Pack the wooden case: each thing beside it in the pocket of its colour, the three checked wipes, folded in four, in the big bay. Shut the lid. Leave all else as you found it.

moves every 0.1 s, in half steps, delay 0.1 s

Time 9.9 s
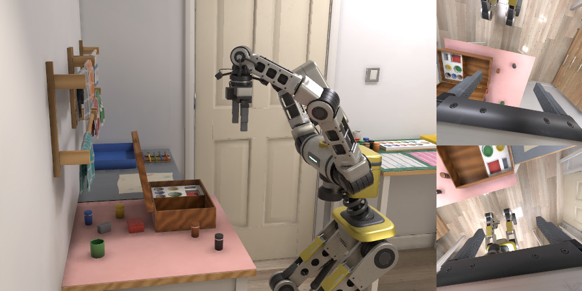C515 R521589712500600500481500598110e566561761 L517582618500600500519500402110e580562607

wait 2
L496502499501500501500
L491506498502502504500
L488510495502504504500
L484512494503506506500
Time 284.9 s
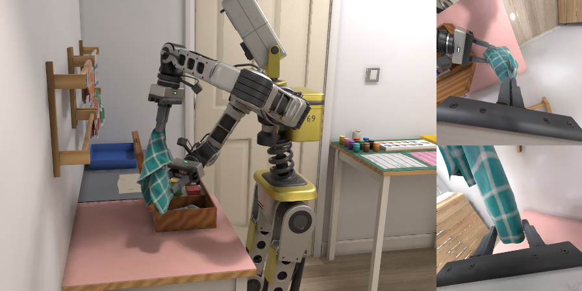C515 R460626593444534425421504561044e490628704 L459579580482598492459485410002e521541536

hold
hold
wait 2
R500500500500500500503
hold
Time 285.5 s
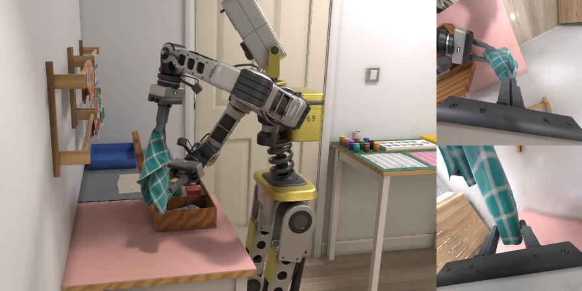C515 R460626593444534425421504561044e490628704 L459579580482598492459485410002e521541536

R500500500500500500490
hold
hold
R500500500500500500497
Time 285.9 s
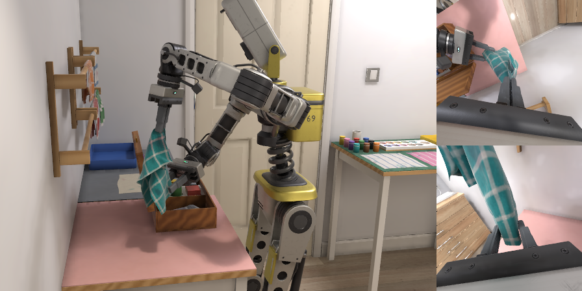C515 R460626593444534425421504561037e490628704 L459579580482598492459485410002e521541536

hold
hold
R500500500500500500490
R500500500500500500490
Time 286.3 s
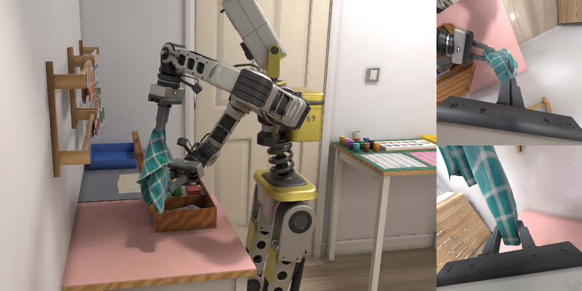C515 R460626593444534425421504561024e490628704 L459579580482598492459485410002e521541536

hold
hold
R500500500500500500490
R500500500500500500490
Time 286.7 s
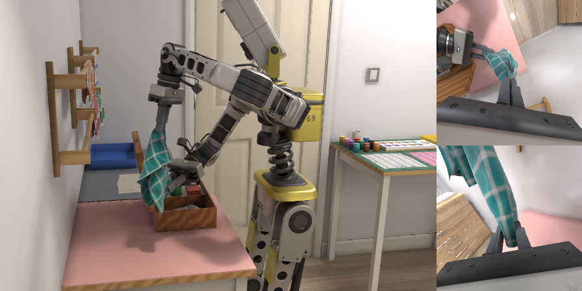C515 R460626593444534425421504561023e490628704 L459579580482598492459485410002e521541536

hold
hold
R500500500500500500493
R500500500500500500493
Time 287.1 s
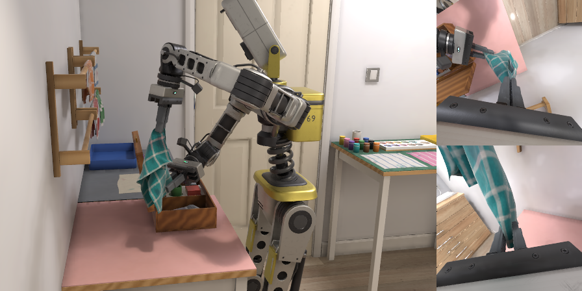C515 R460626593444534425421504561005e490628704 L459579580482598492459485410002e521541536

R500500500500500500495
hold
hold
hold
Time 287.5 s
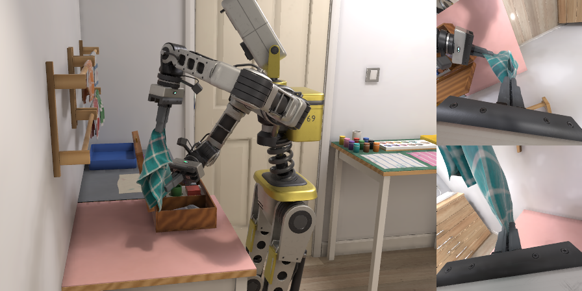C515 R460626593444534425421504561002e490628704 L459579580482598492459485410002e521541536

hold
hold
hold
hold
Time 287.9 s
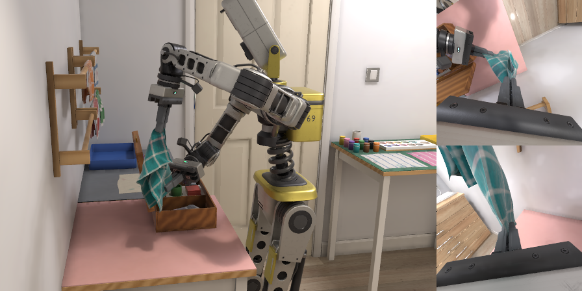C515 R460626593444534425421504561002e490628704 L459579580482598492459485410002e521541536

hold
hold
hold
L500500500500502500500
R501500499501500499500 L499500499499506499500
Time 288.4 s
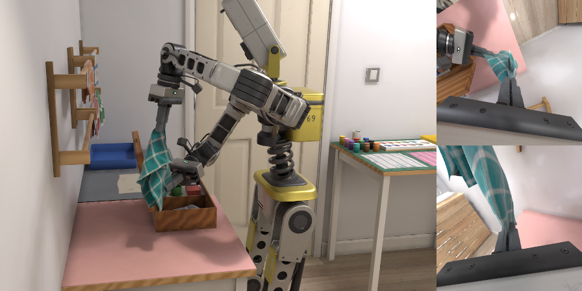C515 R460626593444534425421504561002e490628704 L459579580482598492458485410002e521541536

R504500498503500497500 L498502496498512496500
R507502498504500496500 L498504496498520496500
R507502498505500494500 L497504494498524496500
R507502498505500494500 L497504492497528494500
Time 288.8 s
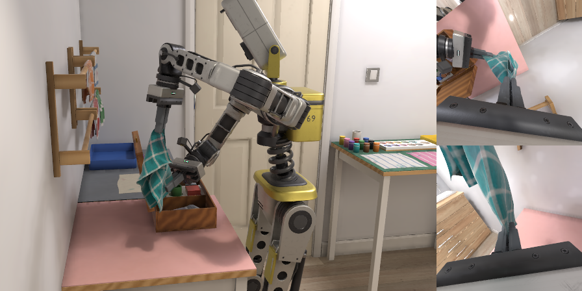C515 R461627593445537425421504561002e489628702 L459579580483598493448485416002e520542536

R508502497507500493500 L497506492497532492500
R510500498507500493500 L495506493497534492500
R510500498507502493500 L497506492495534493500
R510502498507502493500 L497506492497534494500
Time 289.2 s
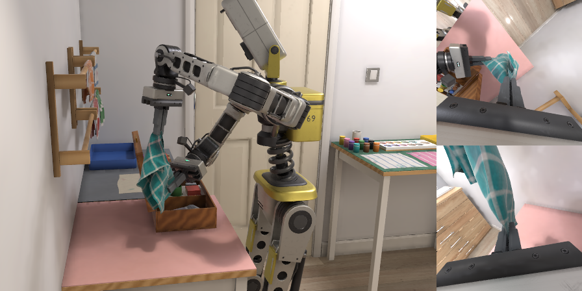C515 R463627592447544427421506561002e489628699 L458581578488599495428487431002e519543536

R510504498507502493500 L497506492497534494500
R511504497508500491500 L495508490495534493500
R511504497508500491500 L495510490495534493500
R514502497507502490500 L495510487497534494500
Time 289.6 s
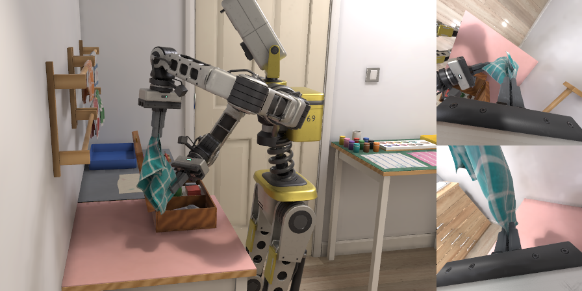C515 R466628592449551430422507562002e489627696 L457582576491599494413489453002e518545537

R514504497507504490500 L495512487497534494500e500500500
R515506495508504488500 L495512487496532496500
R517504496508502488500 L494512489496534496500
R517504496508502488500 L495514487496534496500
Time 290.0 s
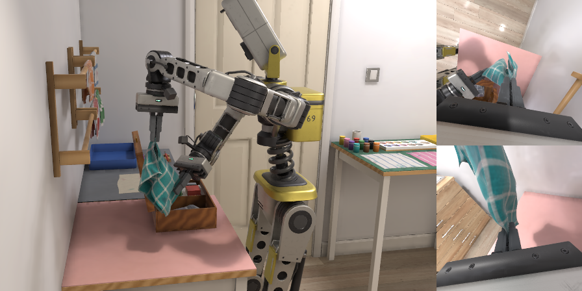C515 R469629591452559435424510564002e490627691 L456585573493600494403492476002e518546537

R517504496508502488500 L495516487496534496500
R517506496508502488500 L494516486497534494500
R517506496506502487500 L492516488497534494500
R517508496508504485500 L492522488496534496500
